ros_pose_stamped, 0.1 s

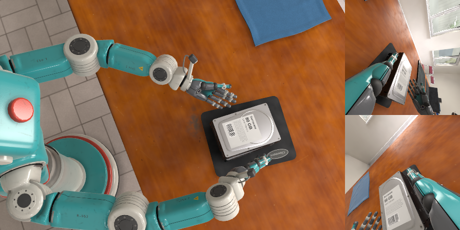R 577 -224 865, 43 89 -17, 66 -44 -61, 17, tips 37 68 49, 17 95 63, 1 96 73, -12 90 70, -27 81 57. L 558 -107 877, 22 -92 33, -73 6 68, 18, tips 36 -69 49, 17 -93 66, 3 -101 67, -13 -93 66, -26 -81 57. Camera 353 -287 1729, 10 23 -97, 92 -39 0
right_pose: {position: {x: 0.5770, y: -0.2235, z: 0.8653}, orientation: {x: -0.746, y: -0.173, z: -0.403, w: 0.501}}
right_gripper: {position: 0.0171}
right_thumb: {thumb_x: 0.0371, thumb_y: 0.0683, thumb_z: 0.0494}
right_index: {index_x: 0.0174, index_y: 0.0946, index_z: 0.0635}
right_middle: {middle_x: 0.0013, middle_y: 0.0960, middle_z: 0.0727}
right_ring: {ring_x: -0.0122, ring_y: 0.0899, ring_z: 0.0701}
right_little: {little_x: -0.0266, little_y: 0.0807, little_z: 0.0566}
left_pose: {position: {x: 0.5583, y: -0.1070, z: 0.8772}, orientation: {x: 0.560, y: -0.154, z: 0.393, w: 0.713}}
left_gripper: {position: 0.0185}
left_thumb: {thumb_x: 0.0365, thumb_y: -0.0689, thumb_z: 0.0487}
left_index: {index_x: 0.0174, index_y: -0.0935, index_z: 0.0657}
left_middle: {middle_x: 0.0029, middle_y: -0.1011, middle_z: 0.0674}
left_ring: {ring_x: -0.0126, ring_y: -0.0933, ring_z: 0.0664}
left_little: {little_x: -0.0262, little_y: -0.0811, little_z: 0.0565}

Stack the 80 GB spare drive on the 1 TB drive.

right_pose: {position: {x: 0.5762, y: -0.2256, z: 0.8662}, orientation: {x: -0.745, y: -0.173, z: -0.404, w: 0.502}}
right_gripper: {position: 0.0187}
right_thumb: {thumb_x: 0.0371, thumb_y: 0.0687, thumb_z: 0.0495}
right_index: {index_x: 0.0174, index_y: 0.0951, index_z: 0.0639}
right_middle: {middle_x: 0.0033, middle_y: 0.1010, middle_z: 0.0677}
right_ring: {ring_x: -0.0113, ring_y: 0.0949, ring_z: 0.0651}
right_little: {little_x: -0.0267, little_y: 0.0808, little_z: 0.0566}
left_pose: {position: {x: 0.5575, y: -0.1056, z: 0.8769}, orientation: {x: 0.560, y: -0.155, z: 0.393, w: 0.713}}
left_gripper: {position: 0.0183}
left_index: {index_x: 0.0177, index_y: -0.0956, index_z: 0.0624}
left_middle: {middle_x: 0.0029, middle_y: -0.1007, middle_z: 0.0668}
left_ring: {ring_x: -0.0116, ring_y: -0.0953, ring_z: 0.0644}
left_little: {little_x: -0.0261, little_y: -0.0808, little_z: 0.0569}
